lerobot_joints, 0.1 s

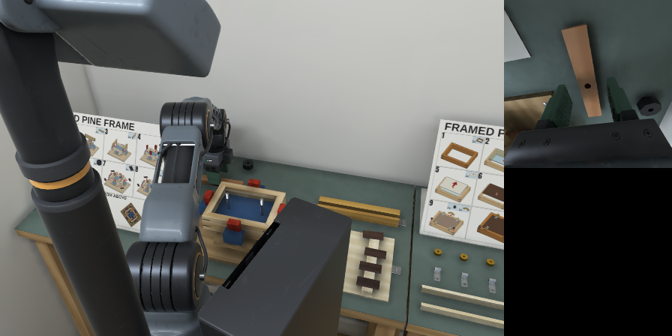R joints 61 65 62 0 53 -75, 349 -515 38, 1 0 -100, 25 -97 0, 52. Torso joints 572. Base. Camera -335 312 882, 44 -65 -61, -85 -53 -4
{"j1.pos": 60.8, "j2.pos": 64.8, "j3.pos": 61.7, "j4.pos": 0.4, "j5.pos": 53.3, "j6.pos": -75.5, "grip.pos": 55, "t1.pos": 572.2, "forward.pos": 0.0, "left.pos": 0.0, "turn_left.pos": 0.0}

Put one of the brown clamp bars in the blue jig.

{"j1.pos": 60.8, "j2.pos": 65.6, "j3.pos": 61.2, "j4.pos": 0.4, "j5.pos": 53.1, "j6.pos": -75.4, "grip.pos": 41, "t1.pos": 572.1, "forward.pos": 0.0, "left.pos": 0.0, "turn_left.pos": 0.0}
